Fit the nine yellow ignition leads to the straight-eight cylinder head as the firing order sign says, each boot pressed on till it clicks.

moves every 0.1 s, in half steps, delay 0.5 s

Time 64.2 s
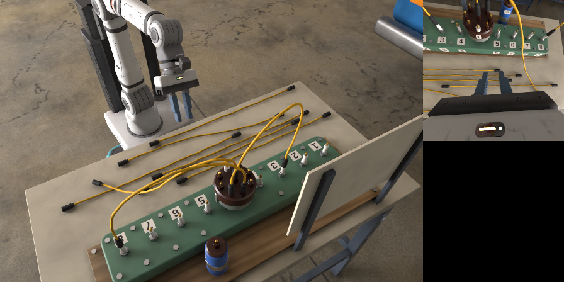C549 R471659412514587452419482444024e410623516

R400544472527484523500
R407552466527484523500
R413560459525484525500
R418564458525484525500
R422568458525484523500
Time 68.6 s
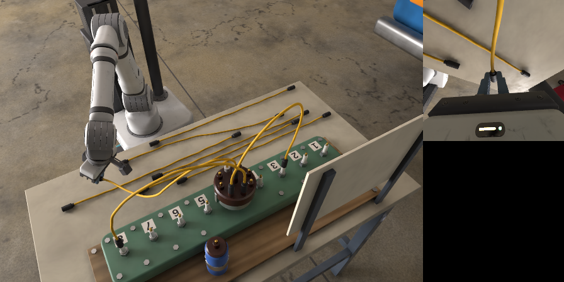C549 R411699389472596506460494409014e418628476

R585468443474514471500
R582466445474514471500
R582466445474514471500
R585466443476514471500
R585466443476514471500
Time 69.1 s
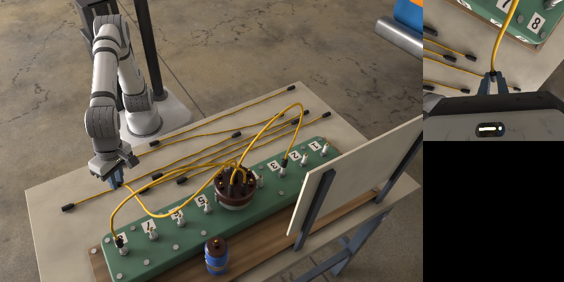C549 R432689375497599487446488417014e420629474

R585468443474514471500
R584466445474514471500
R582466445474514471500
R583466443474514471500
R583466443474514471500
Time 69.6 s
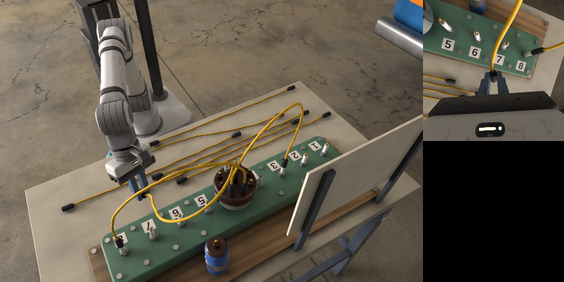C549 R455680360519592465432486428014e424630470

R585468443476514471500
R582472445476512473500
R575478447477512476500
R564486452479510478500
R547504460486508484500
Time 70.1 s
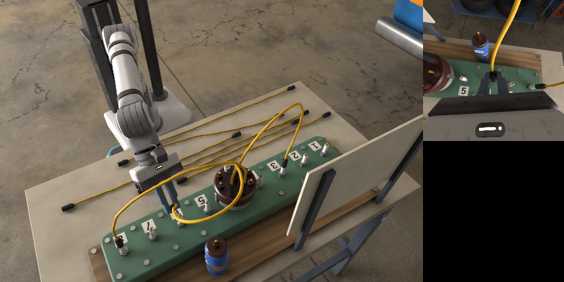C549 R477671345534574442420492441014e429633466

R530520471490504489500
R515518483495502495500
hold
hold
hold
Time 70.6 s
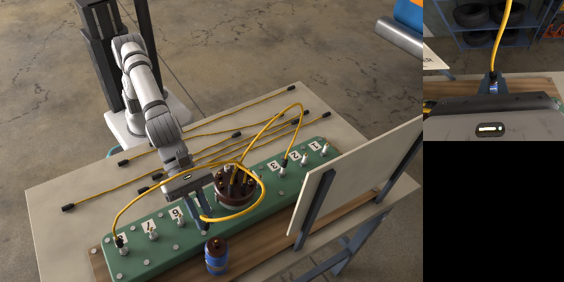C549 R496665331541553426413500451014e436638459

R498506500
R496512499
R498516500
R500516500
R500518500501500502500
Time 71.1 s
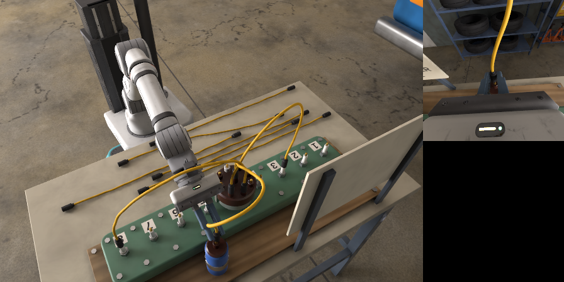C549 R499668328542550424412502452014e437639457

R500524498503500503500
R500532498505500503500
R501542496507500504500
R501544496507500504500
R501540496507500504500
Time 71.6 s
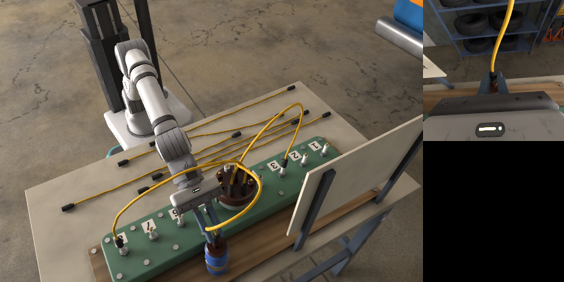C549 R499671327542549424412501452014e437639457

hold
hold
R501526496507500504500
R499514498503500503500
R498504500501500502500
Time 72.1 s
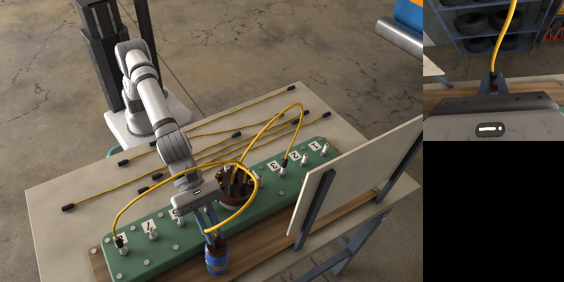C549 R499673328542549424412501453014e437639457

R498496500500500500500
R498494500
hold
hold
R498496500500500500510
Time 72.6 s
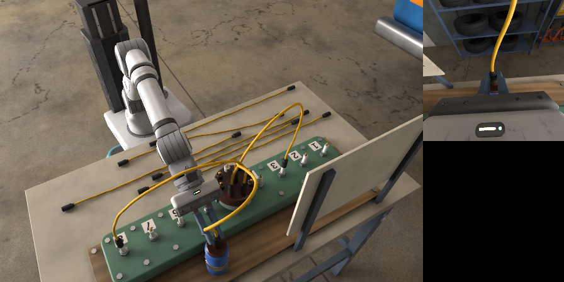C549 R499673328542549423412501453014e437639457

R498498500
R498498501
R496500507
R487496526500502500500
R476492547504504499500
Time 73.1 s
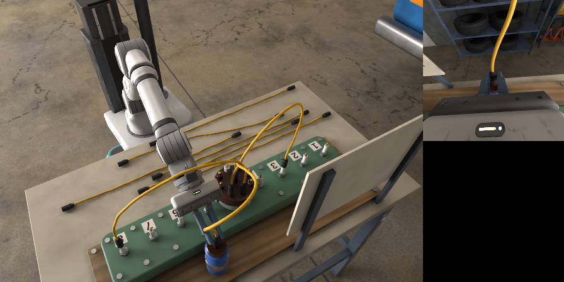C549 R499673328542550424412502452014e436639457

R464488569514510495500
R456486584524518494500
R458486592529522493500
R465490596529522491500
R483496599531522491500
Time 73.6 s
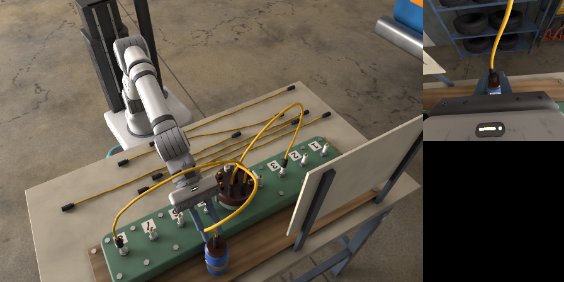C549 R496672333541550424411502454024e434635462

R501500603531522491500
R518508600531524491500
R531512597531524491500
R545516592531522491500
R552520589530522489500
